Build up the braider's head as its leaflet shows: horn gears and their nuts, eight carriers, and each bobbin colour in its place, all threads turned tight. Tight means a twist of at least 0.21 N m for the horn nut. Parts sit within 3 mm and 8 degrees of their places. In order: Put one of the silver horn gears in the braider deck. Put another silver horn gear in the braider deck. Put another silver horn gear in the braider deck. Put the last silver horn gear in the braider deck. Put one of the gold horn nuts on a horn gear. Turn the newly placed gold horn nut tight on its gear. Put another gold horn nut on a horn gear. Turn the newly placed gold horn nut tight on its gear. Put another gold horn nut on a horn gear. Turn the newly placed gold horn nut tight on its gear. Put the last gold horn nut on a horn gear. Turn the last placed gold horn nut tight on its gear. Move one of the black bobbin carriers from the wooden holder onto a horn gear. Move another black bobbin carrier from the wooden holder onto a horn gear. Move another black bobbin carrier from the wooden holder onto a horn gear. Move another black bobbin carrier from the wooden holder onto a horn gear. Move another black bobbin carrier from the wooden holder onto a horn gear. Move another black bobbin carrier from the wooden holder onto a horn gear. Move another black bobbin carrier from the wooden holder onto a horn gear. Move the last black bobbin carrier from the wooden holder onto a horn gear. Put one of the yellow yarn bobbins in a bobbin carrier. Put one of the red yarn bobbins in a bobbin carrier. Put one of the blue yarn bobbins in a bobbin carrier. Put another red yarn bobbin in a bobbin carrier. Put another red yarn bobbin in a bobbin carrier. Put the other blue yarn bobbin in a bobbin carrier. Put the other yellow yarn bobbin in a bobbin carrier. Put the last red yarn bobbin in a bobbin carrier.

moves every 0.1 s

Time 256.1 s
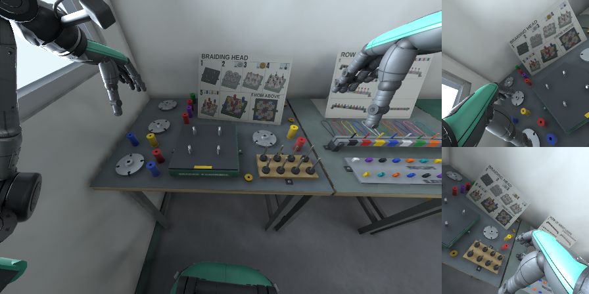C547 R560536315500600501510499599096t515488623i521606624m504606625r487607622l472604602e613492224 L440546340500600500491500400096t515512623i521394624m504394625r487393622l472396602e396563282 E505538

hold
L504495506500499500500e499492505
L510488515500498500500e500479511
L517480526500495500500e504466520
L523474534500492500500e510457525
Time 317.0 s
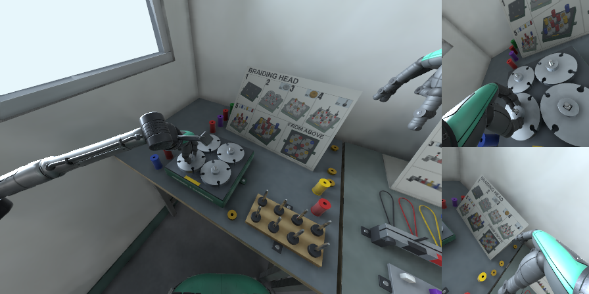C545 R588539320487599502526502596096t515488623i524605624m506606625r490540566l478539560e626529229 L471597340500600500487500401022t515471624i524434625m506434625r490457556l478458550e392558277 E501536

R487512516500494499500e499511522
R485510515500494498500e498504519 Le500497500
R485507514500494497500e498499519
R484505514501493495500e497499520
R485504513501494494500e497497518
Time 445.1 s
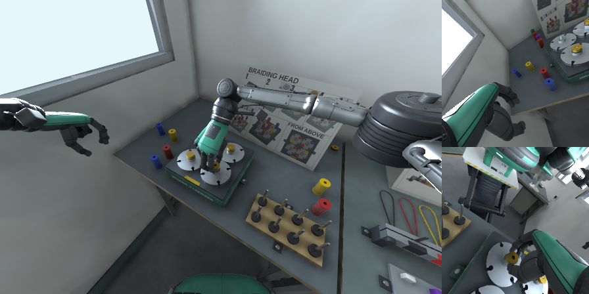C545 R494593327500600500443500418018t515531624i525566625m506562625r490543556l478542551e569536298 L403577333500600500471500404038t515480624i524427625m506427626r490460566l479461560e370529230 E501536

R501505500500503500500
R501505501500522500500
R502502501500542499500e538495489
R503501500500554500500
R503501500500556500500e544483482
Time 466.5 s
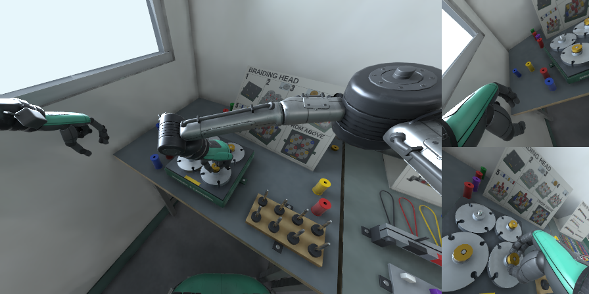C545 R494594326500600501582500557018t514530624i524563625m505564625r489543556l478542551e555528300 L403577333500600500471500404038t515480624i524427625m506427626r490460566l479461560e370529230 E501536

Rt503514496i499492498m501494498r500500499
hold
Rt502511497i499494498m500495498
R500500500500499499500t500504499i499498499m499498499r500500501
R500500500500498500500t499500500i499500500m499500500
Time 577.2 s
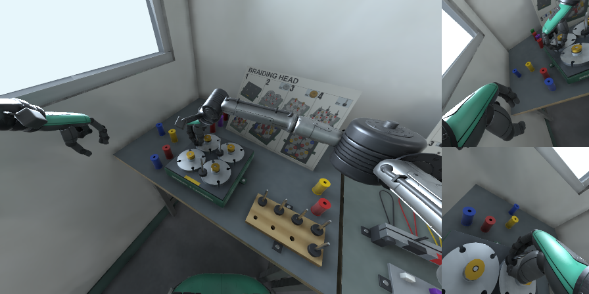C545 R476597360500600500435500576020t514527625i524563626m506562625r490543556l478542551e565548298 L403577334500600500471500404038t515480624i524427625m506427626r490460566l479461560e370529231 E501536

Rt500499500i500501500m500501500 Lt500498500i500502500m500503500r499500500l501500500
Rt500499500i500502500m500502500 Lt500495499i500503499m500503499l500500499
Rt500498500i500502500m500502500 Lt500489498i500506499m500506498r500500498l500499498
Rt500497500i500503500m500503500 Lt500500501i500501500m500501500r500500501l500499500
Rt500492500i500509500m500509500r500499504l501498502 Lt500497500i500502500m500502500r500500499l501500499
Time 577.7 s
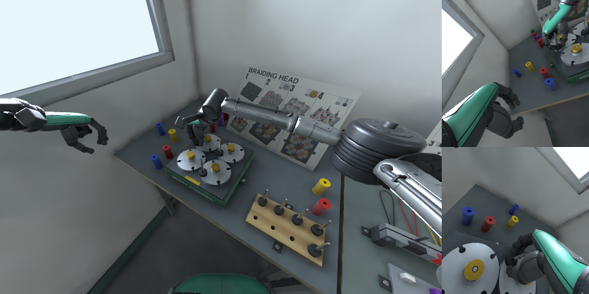C545 R476598360500600500435500576025t514525625i523566626m506564625r490543556l478542551e565548298 L403577333500600500471500404022t515470623i524433625m506433624r490460564l478460558e370529231 E501536

Rt500491499m500509500l500499503 Lt500507502i500497501m500496502r500500502l500500501
Rt501491499r500498507l501498506 Lm500497501r500500501l500501501
Rl500499504
R501501499t501496500m500502501r500500504 Lt500502500
Rm500502501r500500502l500500502
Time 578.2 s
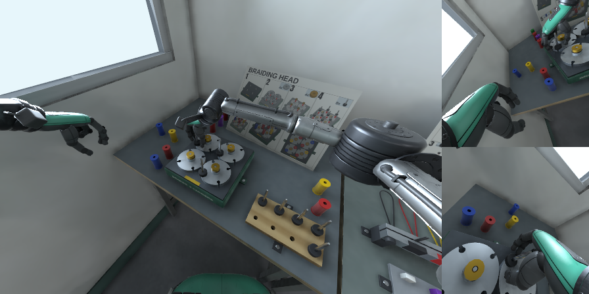C545 R476598360500600500435500576042t515516624i524574626m506572625r490541563l478540557e565548298 L403577333500600500471500404032t515477625i524430626m506429626r490460566l478461560e370529231 E501536

R500495500t500501501i500499500m500501501r500500503l501499503 L504495499
R500484500t500508500i500497499m500498500r500499501l501500502 L512485498500501500500
R500471500t500513499i500494499m500496499r500500498l500500498 L526480495500502500500
R501465499t500514498i499494499m500495498l501500497e501481503 L541483491500503500500
R502461499t500499500i500502500m500502500r500500501l500500501 L552490488500504500500
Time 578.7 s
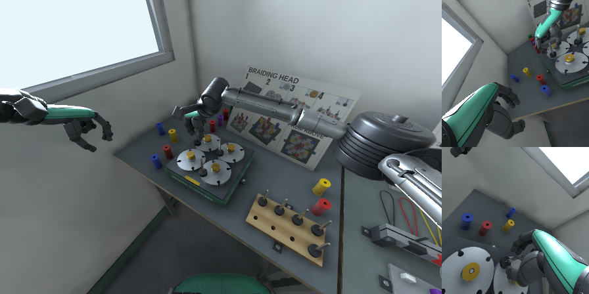C545 R476588360500600500435500576028t515526623i523569625m506569624r490540563l479539557e565543298 L412571331500600500469500405032t515477625i524430626m506429626r490460566l478461560e370530232 E501536

R505458499m500504501r500500502l500500502 L556495488500505500500
R515458498l500500502 L557498488500505500500
R528461496500499500500r500500501l500500501 L557501487499505500500
R542469495 L557501487499506500500
R549478494500499500500 L557500487500507500500
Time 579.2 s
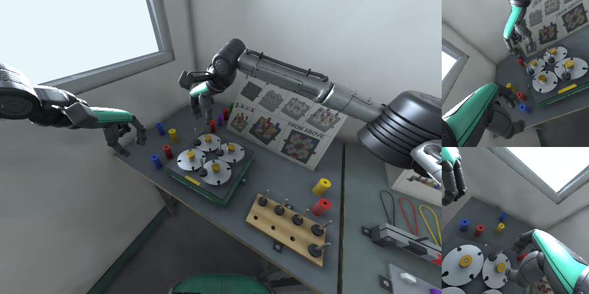C545 R486569359500600501435500576037t515521624i524573625m506573625r490540566l479539559e574536297 L441570325499600500461500408032t515477625i524430626m506429626r490460566l478461560e371536244 E501536

R553486493e543496484 L557500488500507500500
R554490492499499500500e543497481 L557501488500506499500
R555493492499499500500e541499478 L556501487500507499500e522517546
R555494493499498500500 L556501487500507500500e526515546
R555493493 L556500487500507500500e532513547
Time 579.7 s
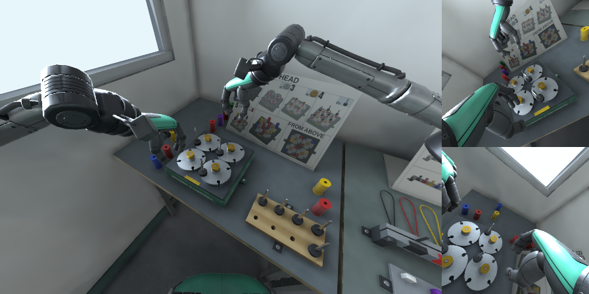C545 R513564355500600501433499575037t515521624i524573625m506573625r490540566l479539559e595535287 L469571319500600500451500413032t515477625i524430626m506429626r490460566l478461560e381546266 E501536

R555493493 L557501487500507500500
R555494492499499499500 L556501487500507500500
R555493493 L556501487500506500500
R555493493500498500500 L556501487500506500500
R554494492 L556501487500506500500
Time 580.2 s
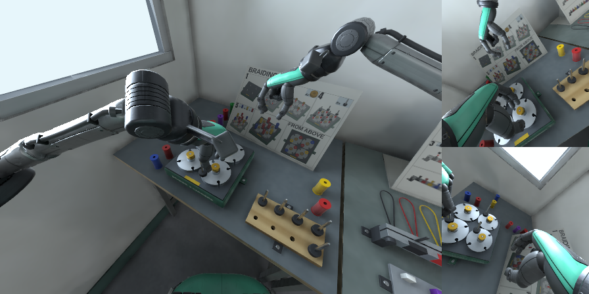C545 R540560351500600500432500573037t515521624i524573625m506573625r490540566l479539559e610536272 L497571312500600500441500419032t515477625i524430626m506429626r490460566l478461560e402551288 E501536

R554495492 L556502488500506500500e550499528
R553497493 L556503488501505500500
R545502494 L553509488501504499500
R532509496 L549517488500504499500
R519510498499499499500 L538524491500504499500
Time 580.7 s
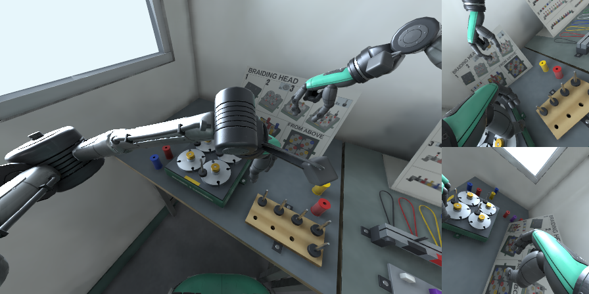C545 R564561348500600501432499573037t515521624i524573625m506573625r490540566l479539559e618537260 L524575307499600500435499424032t515477625i524430626m506429626r490460566l478461560e427553299 E501536

L523526495
L509521498
L502511499
hold
hold
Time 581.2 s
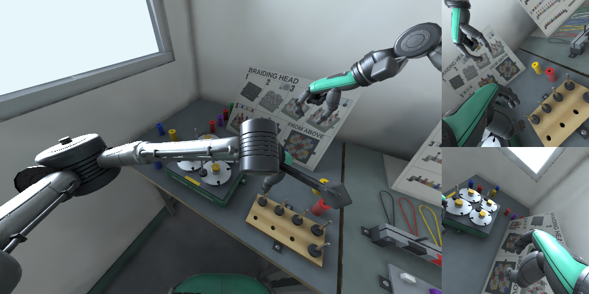C545 R566562347500600500431500572037t515521624i524573625m506573625r490540566l479539559e619537259 L531584305500600500433500426032t515477625i524430626m506429626r490460566l478461560e432556298 E501536

hold
L500502501
L500506501
L500515501
L500523500e495507497
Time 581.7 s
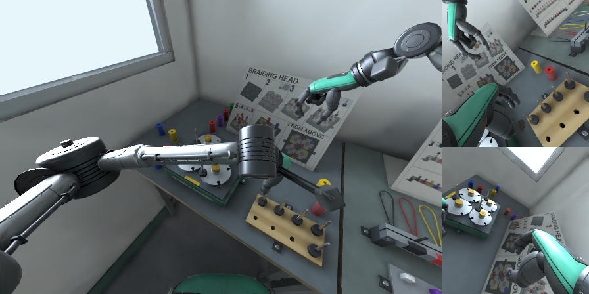C545 R566562347500600500431501572037t515521624i524573625m506573625r490540566l479539559e619537259 L531586305500600500433500426032t515477625i524430626m506429626r490460566l478461560e432558298 E501536

L499528500
L499528500
L500529499
L500527499
L500521499
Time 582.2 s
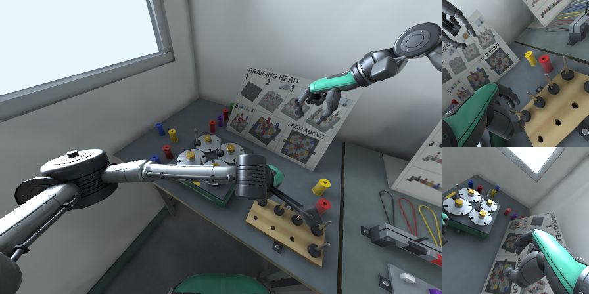C545 R566562347500600500431501572037t515521624i524573625m506573625r490540566l479539559e619537259 L531602305500600500433500426032t515477625i524430626m506429626r490460566l478461560e430563295 E501536

L500512500
hold
hold
hold
L499504500
L499509500
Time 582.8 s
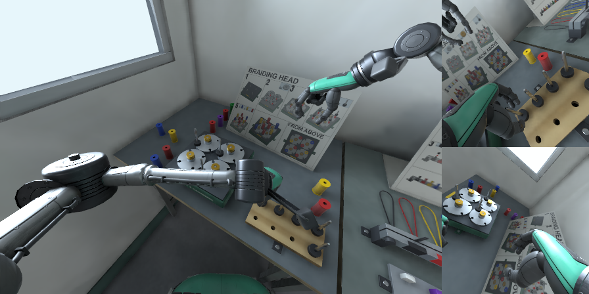C545 R566562347500600500431501572037t515521624i524573625m506573625r490540566l479539559e619537259 L531604305500600500433500426032t515477625i524430626m506429626r490460566l478461560e429565295 E501536

L499513500
L500512499
L500510499
L500506500
hold
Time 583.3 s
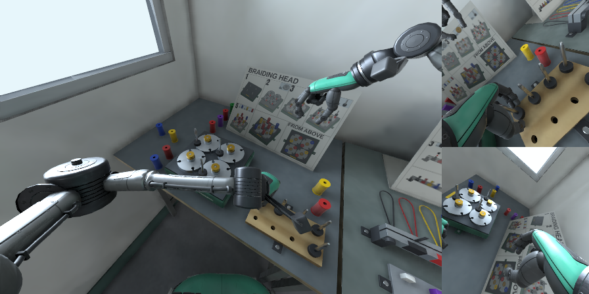C545 R566562347500600500431501572037t515521624i524573625m506573625r490540566l479539559e619537259 L531609305500600500433500426032t515477625i523430625m506430625r490460566l478461560e429567293 E501536

hold
hold
L500501500t500499500
L500500500
Li500499500
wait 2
Lt500494500i500505500m500506500
Li500507500
Lt500494500i500505500m500501500
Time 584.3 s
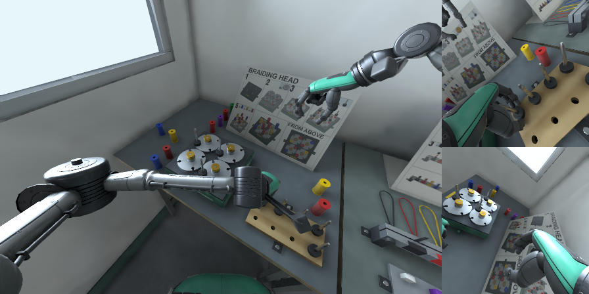C545 R566562347500600500431501572037t515521624i524573625m506573625r490540566l479539559e619537259 L531609306500600500433500426027t515474625i524434625m506431626r490460566l478461560e429567293 E501536

Lt500499500i500505500m500500499
Lt500493498i500502499m500505498
Lt501482495i499508498m500511497r500500497l501499498
Lt502473491i498512496m499514495
Lt502478493m499509497r500500497l501499497
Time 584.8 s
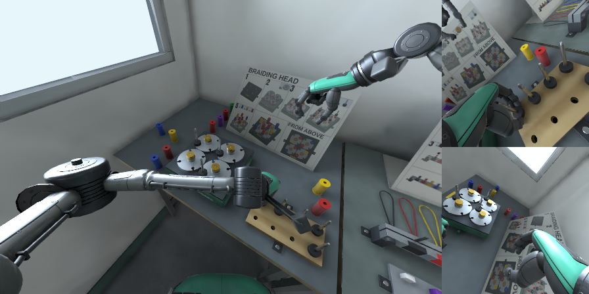C545 R566562347500600500431501572037t515521624i524573625m506573625r490540566l479539559e619537259 L531609305500600500433500426020t515471624i524436625m506436625r490460564l479460558e429567294 E501536

L500497500t503476491i498513495m500509496r500500497l501500497
L500492500t504473490i498514495m500510496r500500497
L500486501t504472489i498515494m500511495r500500497l500500498e500491505
L499481501r500500497l500500498
L495474504500498500500i497515495l500500498
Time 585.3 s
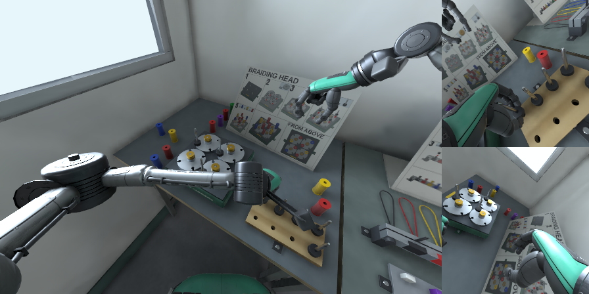C545 R566562347500600500431501572037t515521624i524573625m506573625r490540566l479539559e619537259 L530604305500600500433500426019t515470624i524436625m506436624r490460560l479460555e429564295 E501536

L489465508500495500500t503476492i497513496m500510496r500499497l500499498
L480461515500493500500t503482494i498511497m500507497l500499498
L471464522500491500500t503481494i498512496m500508497l500499498
L465471527500490500500t503478492i498513495m500509496r500499499
L461477530500489501500t503476491i497515495m500510496l500499499e472485496
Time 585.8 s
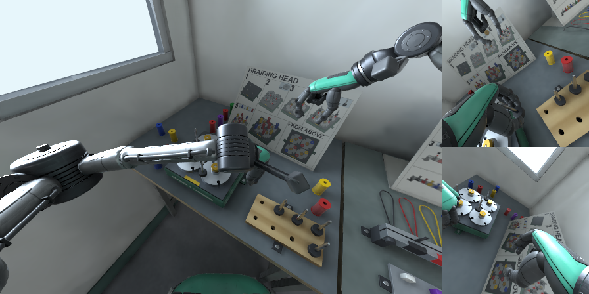C545 R566562347500600500431500572037t515521624i524573625m506573625r490540566l479539559e619537259 L519588314501600500443501418019t515470624i524436625m506436624r490459557l478459552e421558295 E501536

Re501497498 L460481531499488501500t503474490m499511495r499499499e471486494
L459483532500488500500i497516495r499499499e472489491
L458484532500488500500t503473490e473490490
L458485531500488501500r500499499e475490490
L458489532500488501500t502481494i498513496m501508497r500499499e478492489
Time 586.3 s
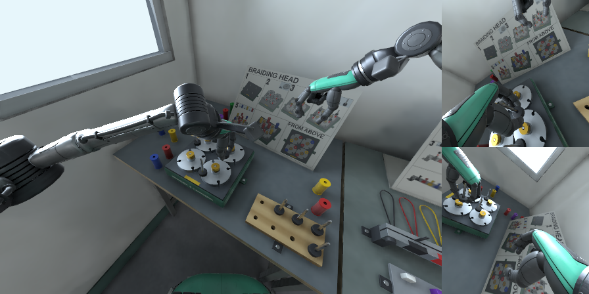C545 R566562347500600500431501572037t515521624i524573625m506573625r490540566l479539559e619536259 L501580328500600500459500409019t515470624i523436625m505436624r490458556l478458551e407552291 E501536

L459496532500489500500t502482494i499512496m501507497e479495487
L463510528500490500500e481501487
L471524521500491500500t502481494i498512496e485507488
L481531514500493500500t502479493i497513496m499509497
L490530507500496500500t502480494i497512496m499508497
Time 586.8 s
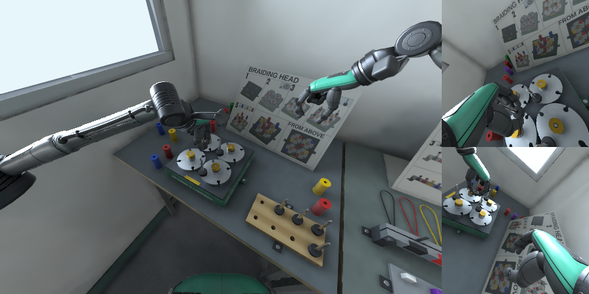C545 R566562347500600500431501572037t515521624i524573625m506573625r490540566l479539559e619536259 L483583341500600499476500403019t515470624i524436625m506436624r490457556l478458551e399553285 E501536

L497521502501498501500
L500510500t503480493
Lt502481494
Li499512496
hold
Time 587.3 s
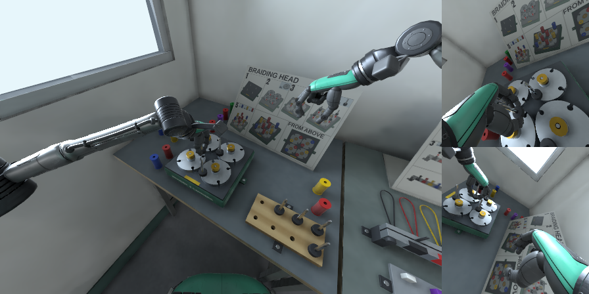C545 R566562347500600500431500572037t515521624i524573625m506573625r490540566l479539559e619536259 L482591343500600500479500402019t515470624i523436625m505436624r490457556l478458551e399555284 E501536

L500500499
L500501498
L499503498
L499505499
L500506500
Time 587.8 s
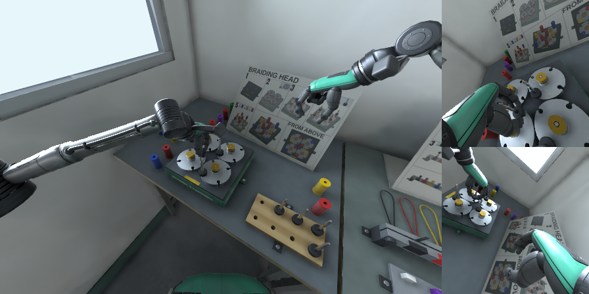C545 R566562347500600500431501572037t515521624i524573625m506573625r490540566l479539559e619536259 L481592342499600500478500402019t515470624i524436625m505436624r490457556l478458551e398555284 E501536

L500508500
L500508499
L500509499
L500508499
L500506499
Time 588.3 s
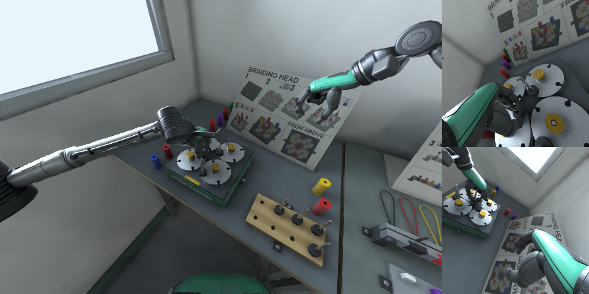C545 R566562347500600500431501572037t515521624i524573625m506573625r490540566l479539559e619536259 L482596342499600500478500402019t515470624i524436625m505436624r490457556l478458551e398557283 E501536

hold
Lt503480494i497512496
Lt503477492i497514495m500509496
Lt504475490i497515494m500511495
Lt502487496i499508498m500506498
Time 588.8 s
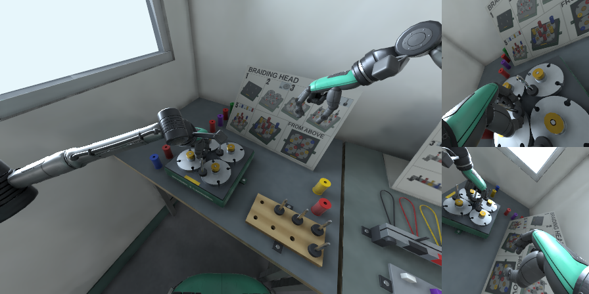C545 R566562347500600500431501572037t515521624i524573625m506573625r490540566l479539559e619536259 L482597342500600500478500402019t515470624i523436625m505436624r490457556l478458551e398557283 E501536

Lt500500501i501500500m500500501
Lt500501500i501499500m500499500
Lt500502500i500498500m500498500
Li500498500m500498500
Lt500503500i500498500m500497500
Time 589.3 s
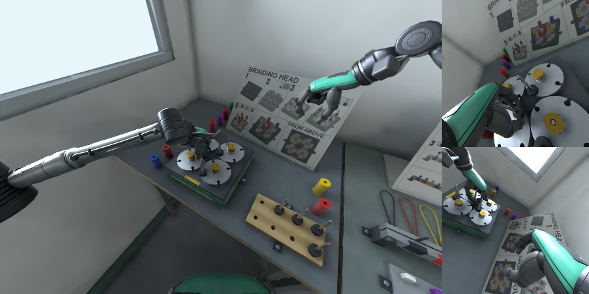C545 R566562347500600500431501572037t515521624i524573625m506573625r490540566l479539559e619536259 L482597342500600500479500402024t515472624i524433625m505434625r490457556l478458551e398557283 E501536

Lt500505500i500497500m500496500
Lt500506500
Lm500499500
Lt500505501m500501500
L500494500
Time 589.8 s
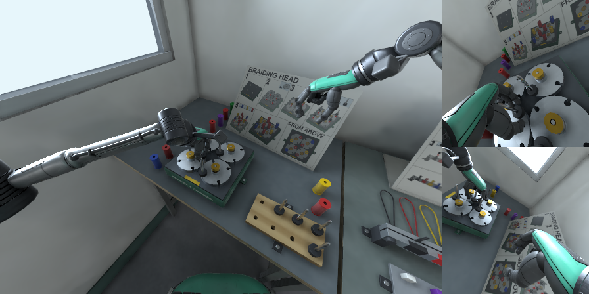C545 R566562347500600500431501572037t515521624i524573625m506573625r490540566l479539559e619536259 L482597342499600500479500402031t515477624i524430625m505431625r490457556l478458551e398557283 E501536

L500482500
L500469500t500501500r500501502l500501501
L500463500t500498500m500499500r500501504l500502504e501484506
L502460498500501500500r500502507l501503504e502482507
L506458496500503500500m501498501l501501505e504482509
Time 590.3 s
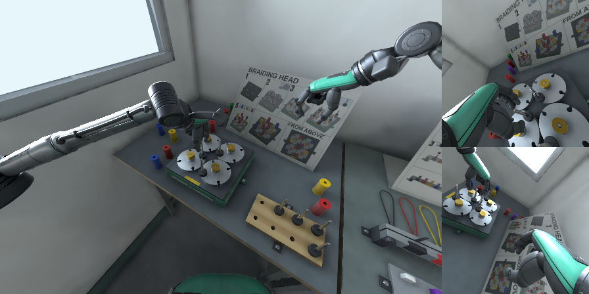C545 R566562347500600500431500572037t515521624i524573625m506573625r490540566l479539559e619536259 L482581342500600501478501403032t515477625i524430625m505431625r490459561l478461555e399552285 E501536

L516463489499506500500r500500503
L529474479499509500500r500500502l500500503
L540487471500511500500r500500502
L545500467500513500500r500501503l500500502
L546508467500515500500r500500502
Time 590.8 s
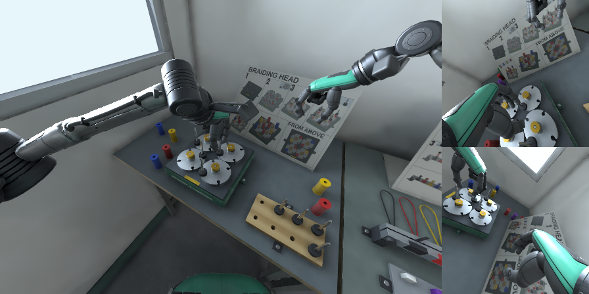C545 R566562347500600500431501572037t515521624i524573625m506573625r490540566l479539559e619536259 L499573329500600500461500408032t515477625i524430625m506430626r490460565l478461559e407549292 E501536

L546512467500516500500l501500501
L546512467500516499500r500500501e527506511
L545513466499516499500e529505510
L545512466500516500500e531505509
L546513466500516500500e534507508
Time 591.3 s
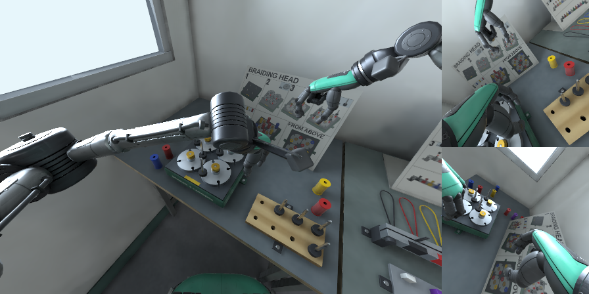C545 R566562347501600500431501572037t515521624i524573625m506573625r490540566l479539559e619536259 L522579313499600500437500423032t515477625i524430625m506430626r490460566l479461559e422552297 E501536

L545513467500514499500e536507507
L544514468500512499500
L538515472500510499500
L529515478500507500500
L518522487500504500500
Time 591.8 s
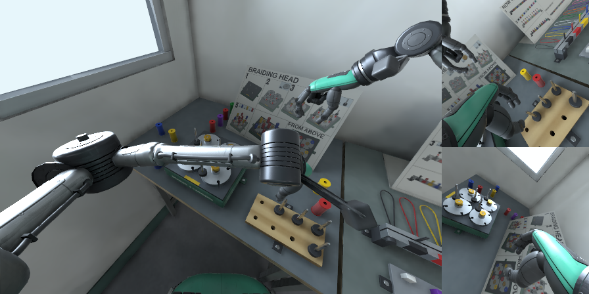C545 R566562347500600500431501572037t515521624i524573625m506573625r490540566l479539559e619536259 L541587299499600500424499435032t515477625i524430625m506430626r490460566l479461559e439556299 E501536

L508533494
L501540498500500499500
L499536500
L499524500e496508496
L500511500
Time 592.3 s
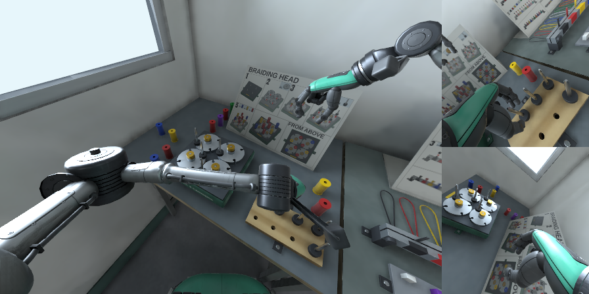C545 R566562347500600500431501572037t515521624i524573625m506573625r490540566l479539559e619536259 L542602298500600500424500435032t515477625i524430625m506430626r490460566l479461559e439563297 E501536

hold
hold
hold
L499504500
L499509500
L499514500
